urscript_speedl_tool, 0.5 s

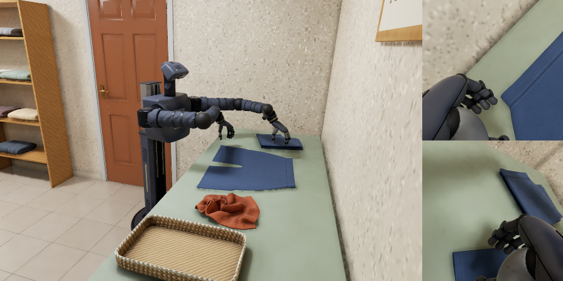R 104 611 1843, 0 100 -1, 80 0 60, 49, tips 15 15 124, 21 79 126, 4 79 125, -12 79 122, -27 80 109. L 441 590 1690, -1 100 0, -89 -1 46, 49, tips 15 -15 124, 21 -79 126, 4 -79 125, -12 -78 122, -27 -81 109. Base. Camera 691, 1 33 95, 100 -2 0

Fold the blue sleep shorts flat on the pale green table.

speedl(in_tool([0.000, -0.006, 0.044, -0.01, 0.00, 0.03]), a=5) # right
rq_move(130) # right
set_thumb([0.000, -0.008, 0.001]) # right
set_index([0.000, 0.001, 0.002]) # right
set_middle([0.000, -0.004, 0.000]) # right
set_ring([0.000, 0.000, 0.000]) # right
set_little([0.000, 0.000, 0.000]) # right
speedl(in_tool([0.020, -0.094, 0.076, 0.00, 0.00, 0.02]), a=5) # left
rq_move(131) # left
set_thumb([0.000, 0.008, 0.001]) # left
set_index([0.000, -0.001, 0.001]) # left
set_middle([0.000, 0.004, -0.002]) # left
set_ring([0.000, 0.000, 0.000]) # left
set_little([0.000, 0.000, 0.000]) # left
set_base([0.000, 0.000, 0.000])
